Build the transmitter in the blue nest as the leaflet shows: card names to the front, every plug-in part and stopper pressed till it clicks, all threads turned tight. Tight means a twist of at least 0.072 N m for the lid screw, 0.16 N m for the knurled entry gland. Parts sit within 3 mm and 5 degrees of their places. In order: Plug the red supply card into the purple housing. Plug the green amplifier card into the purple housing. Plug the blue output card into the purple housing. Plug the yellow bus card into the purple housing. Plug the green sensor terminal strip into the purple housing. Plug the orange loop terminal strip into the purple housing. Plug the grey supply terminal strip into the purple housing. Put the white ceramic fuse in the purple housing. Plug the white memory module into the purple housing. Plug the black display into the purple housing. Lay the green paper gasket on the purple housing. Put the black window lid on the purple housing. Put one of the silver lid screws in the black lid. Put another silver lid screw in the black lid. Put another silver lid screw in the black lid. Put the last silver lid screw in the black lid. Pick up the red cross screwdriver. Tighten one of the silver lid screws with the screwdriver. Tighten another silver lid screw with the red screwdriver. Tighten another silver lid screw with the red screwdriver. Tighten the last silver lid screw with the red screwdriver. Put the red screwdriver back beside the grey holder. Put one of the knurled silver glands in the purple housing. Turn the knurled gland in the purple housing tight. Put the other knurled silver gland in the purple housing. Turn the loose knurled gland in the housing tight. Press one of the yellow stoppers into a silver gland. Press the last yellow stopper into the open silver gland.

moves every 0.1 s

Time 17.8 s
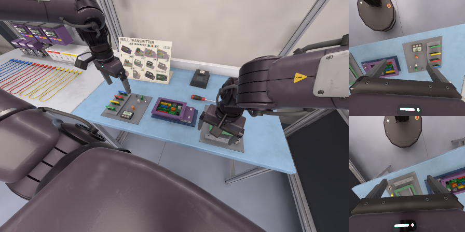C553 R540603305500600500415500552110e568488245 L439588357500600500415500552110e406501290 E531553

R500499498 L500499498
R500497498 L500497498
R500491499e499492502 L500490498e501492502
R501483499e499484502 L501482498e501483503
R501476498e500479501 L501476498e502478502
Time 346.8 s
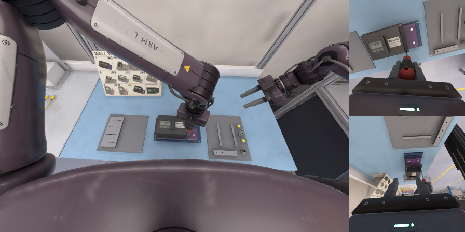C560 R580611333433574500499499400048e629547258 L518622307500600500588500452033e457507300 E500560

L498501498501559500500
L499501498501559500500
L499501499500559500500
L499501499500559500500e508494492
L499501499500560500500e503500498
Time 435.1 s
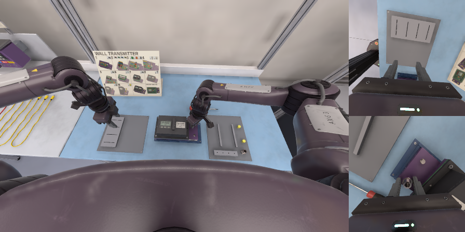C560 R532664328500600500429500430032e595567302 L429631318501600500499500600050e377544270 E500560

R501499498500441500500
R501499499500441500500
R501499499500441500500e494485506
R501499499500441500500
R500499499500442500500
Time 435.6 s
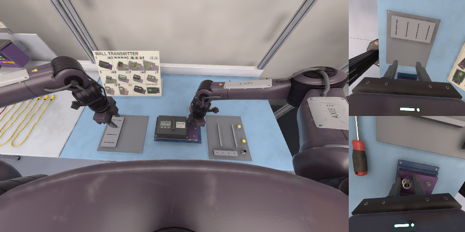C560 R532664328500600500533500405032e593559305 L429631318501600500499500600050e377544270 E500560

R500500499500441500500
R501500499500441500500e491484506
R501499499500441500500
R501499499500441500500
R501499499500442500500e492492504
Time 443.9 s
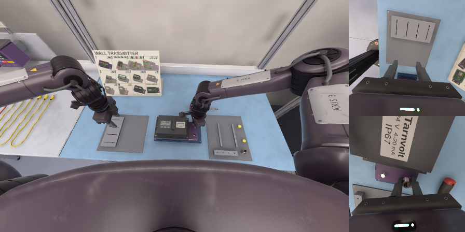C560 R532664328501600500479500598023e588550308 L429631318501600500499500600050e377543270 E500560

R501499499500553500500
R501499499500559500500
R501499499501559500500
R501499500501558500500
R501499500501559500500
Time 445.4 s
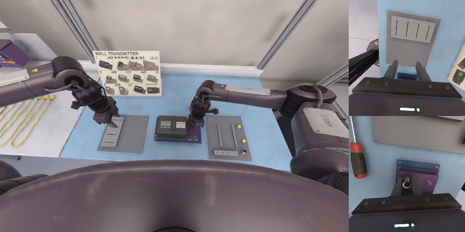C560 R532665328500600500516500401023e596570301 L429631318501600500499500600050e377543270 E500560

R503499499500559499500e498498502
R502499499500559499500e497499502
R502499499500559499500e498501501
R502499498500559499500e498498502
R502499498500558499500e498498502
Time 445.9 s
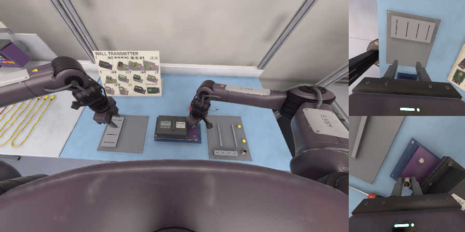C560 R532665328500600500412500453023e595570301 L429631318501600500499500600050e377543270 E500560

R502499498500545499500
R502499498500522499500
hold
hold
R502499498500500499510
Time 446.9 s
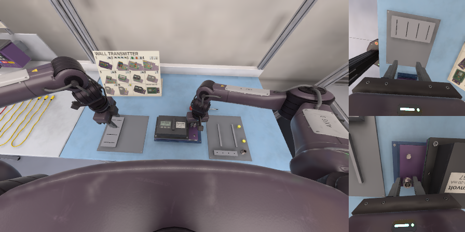C560 R532665328501600500400501493032e595571301 L429631318501600500499500600050e377543270 E500560

R500500499500495500500
R500500499500475500500
R501499499500453500500e497490505
R501499499500443500500
R501499499500441500500e496486506
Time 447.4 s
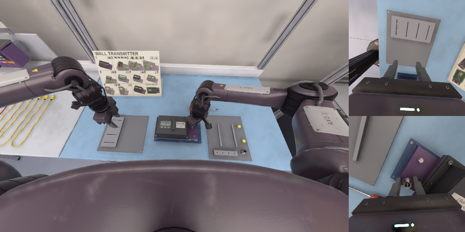C560 R532665328501600500415501447032e595567302 L429631318501600500499500600050e377543270 E500560

R501499499500441500500
R500499499499441500500
R500500499499441500500e494487506
R501499499500441500500
R501499499500441500500
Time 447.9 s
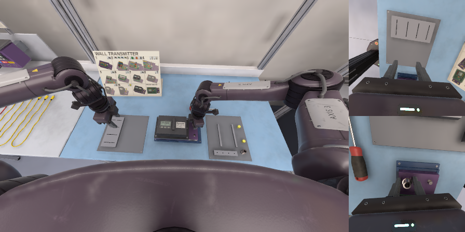C560 R532665328501600500511500401032e592560305 L429631318501600500499500600050e377543270 E500560

R501499499500441500500e492485506
R501499499500442500500
R501499499500441500500
R500500499499441500500
R500499499500441500500
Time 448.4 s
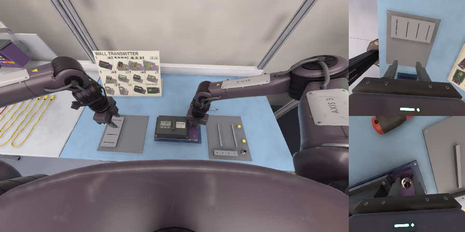C560 R532665328501600500597499477032e588553308 L429631318501600500499500600050e377543270 E500560

R501499499500441500500e495492502 Le502500503
R501499499500441500500e499500500 Le502500503
R501499499499442500500
R501500499499442500500e499500501 Le500500502
R501500499500441500500e501503500 Le500500502
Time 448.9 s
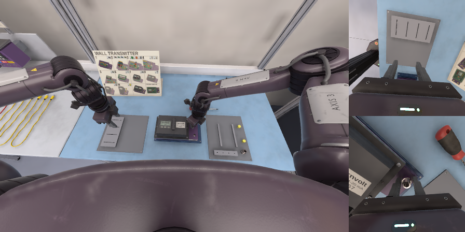C560 R532665328501600500563499578032e587550308 L429631318501600500499500600050e377543270 E500560

R501500499500441500500e499500501
R501499499500441500500e500502500 Le500502502
R501499499499445500468e501503499 Le502501503
R501500499499466500500
R501500499500488500500 Le502495503
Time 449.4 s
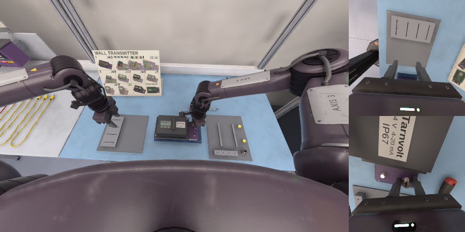C560 R532664328501600500475500597032e587550308 L429630318500600500499500600050e377543270 E500560

hold
hold
hold
R501499499500504500500
R501500499500524501500
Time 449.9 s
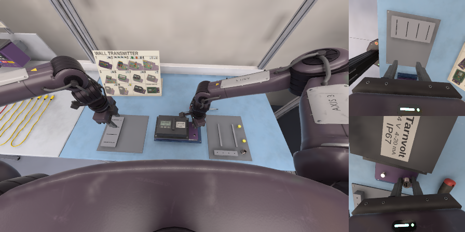C560 R532664328501600500473500596025e587550308 L429631318501600500499500600050e377542270 E500560

R501500499501546501500
R501500499501555500500
R501500499501557500500
R501500499501557500500
R501500500501557500500
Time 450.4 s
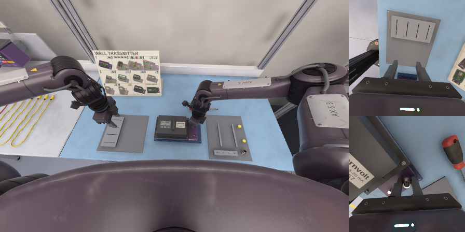C560 R532664328501600500557500582025e592558306 L429631318501600500499500600050e377542270 E500560

R501500500501557500500
R501500500501557500500
R501500500501557500500e501510497
R502500500501557500500
R502500500501557499500
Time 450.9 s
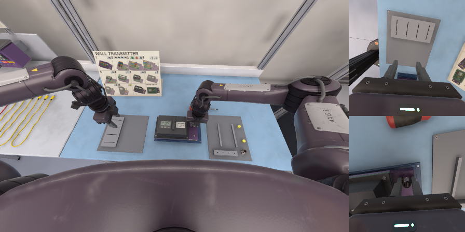C560 R532665328500600500599500489025e594565303 L429631318501600500499500600050e377542270 E500560

R502500500501557499500
R502500500501557500500
R502500500500557500500
R503500499500557500500e499499501
R503500499501557500500
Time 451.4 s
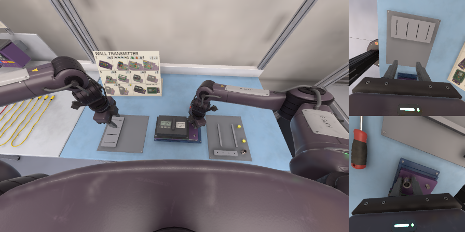C560 R532665328500600500536500407025e595570301 L429631318501600500499500600050e377542270 E500560

R503500499500557499500e497499502
R501500498500553500500e497499502
R501500499500533500500
R501500499500512500500
hold
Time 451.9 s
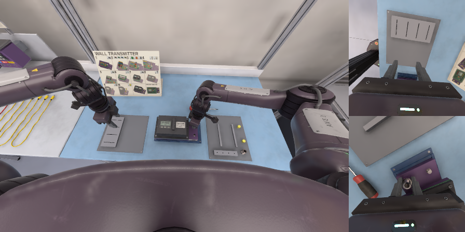C560 R532665328501600500457500410024e595570301 L429631318501600500499500600050e377542270 E500560

hold
R500500500500502500510
hold
hold
hold
hold
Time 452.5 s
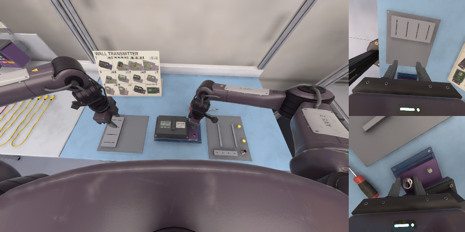C560 R532665329501600500456500410034e595570301 L429631318501600500499500600050e377542270 E500560

R501499498
hold
hold
hold
hold
R501489499e500490503
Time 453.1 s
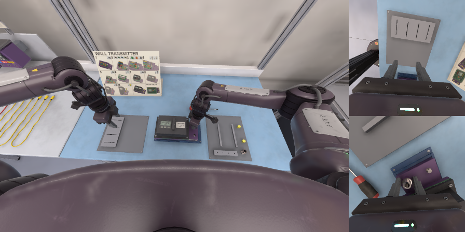C560 R532665328501600500455500411034e595570301 L429631318501600500499500600050e377542270 E500560

R501477499e501478506
R500465499e500466508
R501459498500499500507e500458507
R505458497500497500500e503456503
R511465493500493500500e506459497
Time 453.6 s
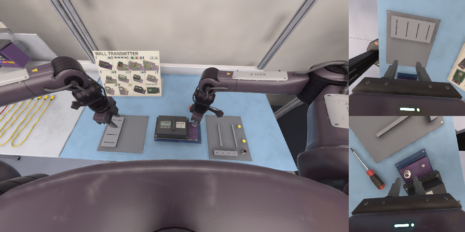C560 R533647328500600500457500410040e597551303 L429631318501600500499500600050e377542270 E500560

R525480485500488500500e519471487 Le502502503
R539497477499484500500e530489477
R545509474499482500500e534500472
R544512475500482501500e535507467
R543514474500482500500
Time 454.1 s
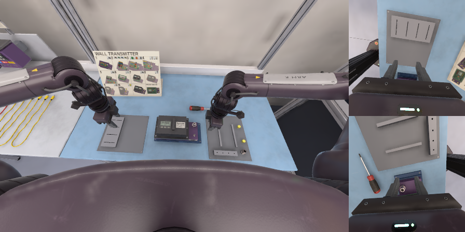C560 R552645317500600500485500401041e613545290 L429631318501600500499500600050e376543270 E500560

R543515474500481499500
R543514475500481500500
R543514474500482500500
R542514475500482500500
R542514475500481500500
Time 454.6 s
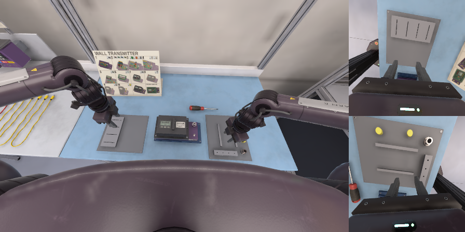C560 R575653304500600500520500402041e628549265 L429631318501600500499500600050e376543270 E500560

R543514475500481500500
R542514476500482500500
R537512478500484499500
R531510481500486499500
R523507486500490500500
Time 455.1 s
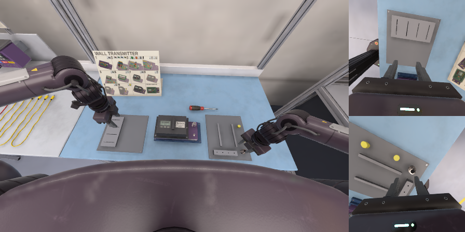C560 R596660292500600500550500413041e632553240 L429631318500600500499500600050e376543271 E500560

R515505491500493500500
R508502495
hold
hold
hold
hold
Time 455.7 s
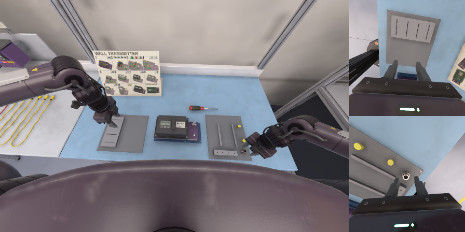C560 R600662290500600500555500416041e632553235 L429631318500600500499500600050e376543271 E500560

R499499499
R498499499
hold
hold
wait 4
R499507500501499500500e500498510
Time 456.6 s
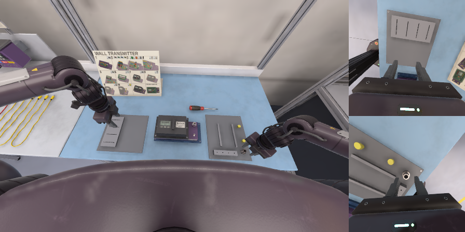C560 R600662290500600500555500416041e632553235 L429631318500600500499500600050e376543271 E500560

R498515501e501497516
R498519500
R500519500
R500516499
R499511499
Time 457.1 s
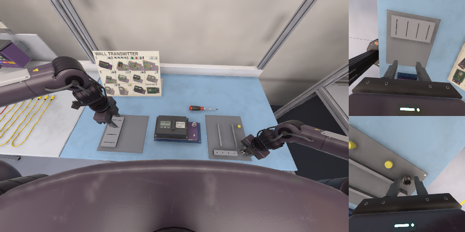C560 R599672290500600500555500417041e632553243 L429631318500600500499500600050e376543271 E500560

R499506498
hold
hold
R500499499500500500460
hold
hold
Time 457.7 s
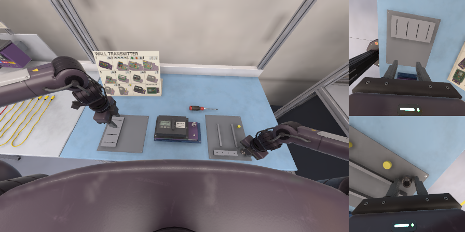C560 R599673290500600500555500417041e632553245 L429631318500600500499500600050e376543271 E500560

hold
hold
hold
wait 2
R500492499
R499486499500499500500
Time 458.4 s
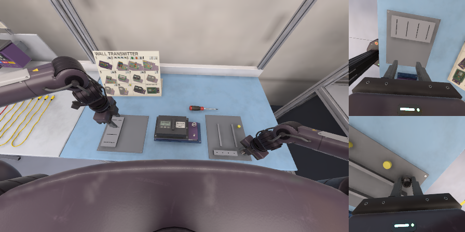C560 R599672290500600500556500417025e632553243 L429631318500600500499500600050e376543271 E500560

R499484499500496500500
R498483500500491500500
R493483501500483500500
R487482503500475500500
R481483506500469500500
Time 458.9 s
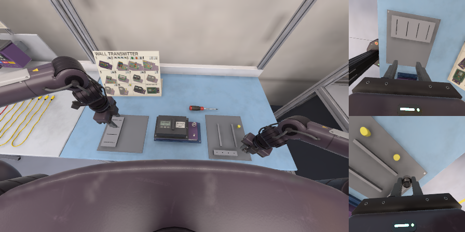C560 R596663291500600500575500434025e632552240 L429631318500600500499500600050e376543271 E500560

R475484508500464500500
R471485508500461500500
R470486508500460500500
R469487508500460499500
R469488509500461500500
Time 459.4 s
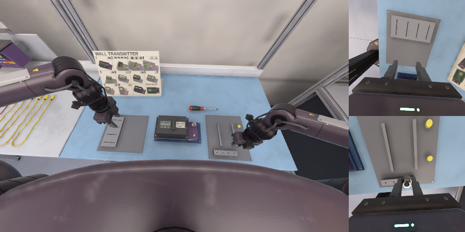C560 R583656295500600500600500493025e631553252 L429631318500600500499500600050e376543271 E500560

R470489509500461500500
R469489509500461500500
R469488509500461500500
R470488509500461500500
R470489509500460500500
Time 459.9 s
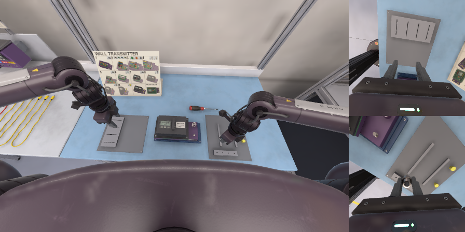C560 R565649301500600500572500569025e626553270 L429631318500600500499500600050e376543270 E500560

R469489509500460500500
R469489509500461500500
R469488509500460500500
R470488509500460500500e473484533
R470489509500461500500e471481532
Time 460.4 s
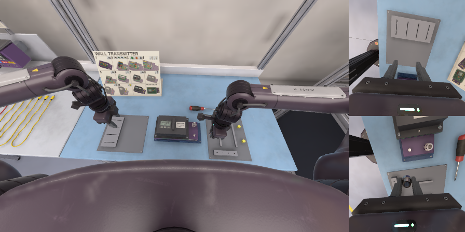C560 R549644306500600500511500599025e614549289 L429631318500600500499500600050e377543270 E500560

R470491509500461500500e471486528
R470493508500462500500e471490525
R473496508500465501500e474494520
R477501507500469501500
R485507504500476500500
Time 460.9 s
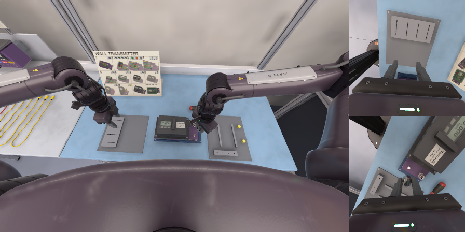C560 R533641312500600500439500579025e600544301 L429631318501600500499500600050e377543270 E500560

R494512501500483500500
R499522500500491501500
R501530499
R502527499
R501519499
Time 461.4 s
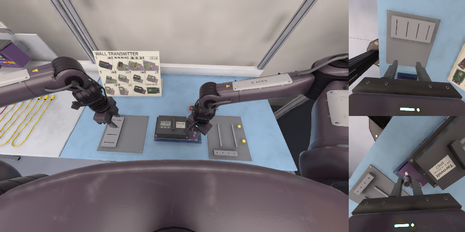C560 R531654313500600500427500568025e596551304 L429631318501600500499500600050e377543270 E500560

R500509499
R501502498
hold
hold
hold
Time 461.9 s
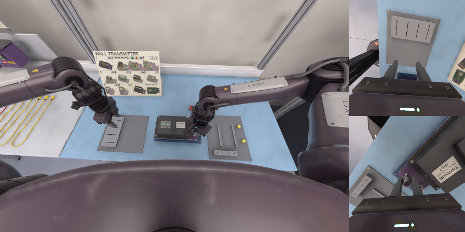C560 R531656312500600500427500569025e596552304 L429631318501600500499500600050e377543270 E500560

hold
hold
R502499499
hold
hold
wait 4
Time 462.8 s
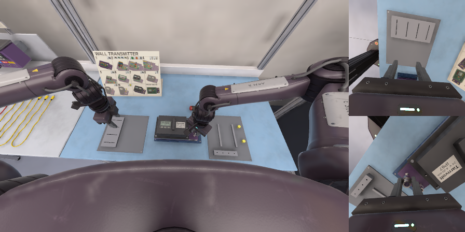C560 R531656312500600500427500569025e596552304 L429631318501600500499500600050e377543270 E500560

R500506499500500499500
R500512499
R501513499
R501511499
R501508499
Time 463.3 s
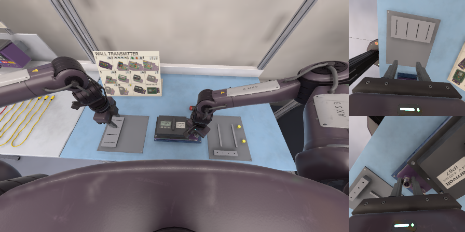C560 R531662312501600500427501569025e594555305 L429631318501600500499500600050e377543270 E500560

R501505499
R501504499
R501504499
hold
hold
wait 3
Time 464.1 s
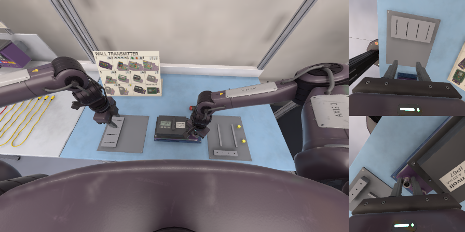C560 R531664313501600500427501569025e594556305 L429631318501600500499500600050e377543270 E500560

R500501499501525500500
R500501499501550500500
R500501499500558501500
R500501499501559501500
R500501499501560501500e503510496
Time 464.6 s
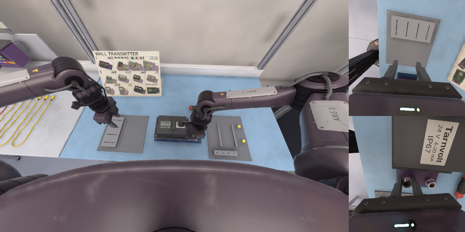C560 R531664313501600500499500600025e596562303 L429631318501600500499500600050e377543270 E500560

R500501499501560501500
R500501499501560500500
R501501500500560500500
R501501500500560500500
R501501500501560500500
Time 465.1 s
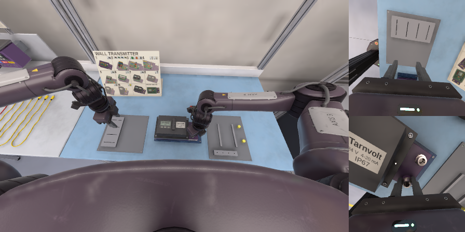C560 R531664312500600500584500554025e598568300 L429631318501600500499500600050e377543270 E500560

R501501500501560500500e502509496
R501501500501560500500e499500501
R501501500501560500500
R501501500500559500500e498500501
R502501500500560500500e499498501
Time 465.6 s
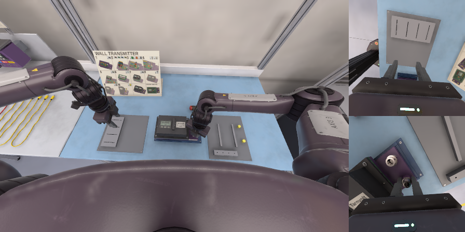C560 R531664313500600500585500447025e599569299 L429631318501600500499500600050e377543270 E500560

R502501500501560500500
R502501500500560500500e499499501
R502501500500560500500
R502501499500560500500e499501500
R502501499500560500500e499499501
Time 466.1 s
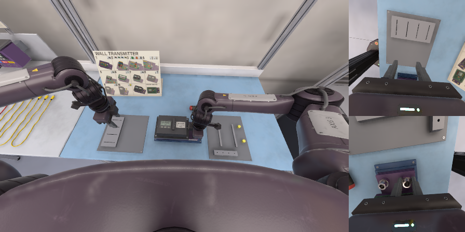C560 R531664313500600500490500401024e599570299 L429631318501600500499500600050e377543270 E500560

R502501499500560500500
R502501499500560500500e499501500
R502501499500559500500e498497502
R502501499500555500500
R502501499500535500500
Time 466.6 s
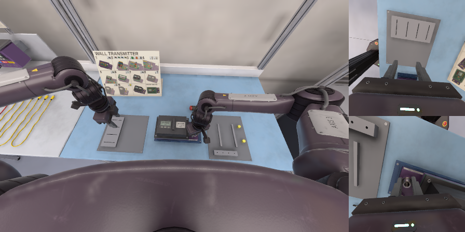C560 R531664313500600500403500474024e599570299 L429631318501600500499500600050e377543270 E500560

hold
R501501499500502500500
hold
R501501499500500500510
R501501498500500500508
hold
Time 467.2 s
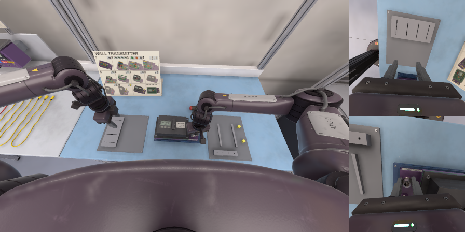C560 R531664313500600500401500485029e599571298 L429631318501600500499500600050e377543270 E500560

hold
R501499499500496500500
R501499499500475500500
R501499499500453500500
R501499500500443500500e496489506
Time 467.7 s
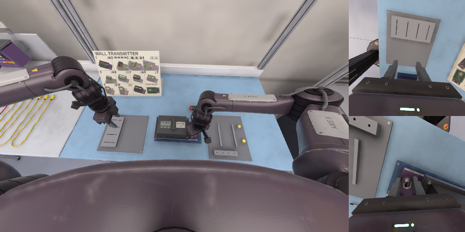C560 R531664312500600500413500451033e599570299 L429631318501600500499500600050e377543270 E500560

R501500499500441500500
R500499499500441500500e497488506
R500499499500441500500
R501499499500441500500e496487506
R501500499500441500500
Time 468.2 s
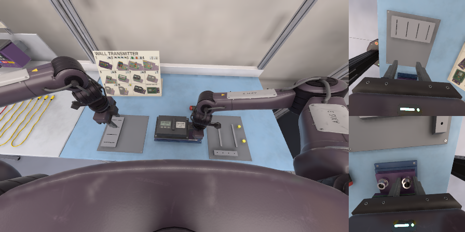C560 R531664312500600500507500400033e597563302 L429631318501600500499500600050e377543270 E500560

R501500500500441500500
R500499499500442500500e494487506
R501499499500442500500
R501499499500441500500
R500500499500441501500e493486505
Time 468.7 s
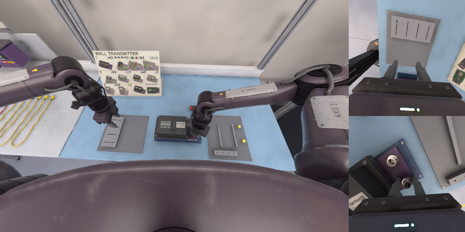C560 R531664312501600500593499462033e594556305 L429631318501600500499500600050e377543270 E500560

R501500499500441501500
R501499499500441500500
R501499499500441500500e495494503 Le500500502
R501500499500441500500e498496502
R501500499500442500500e500501500
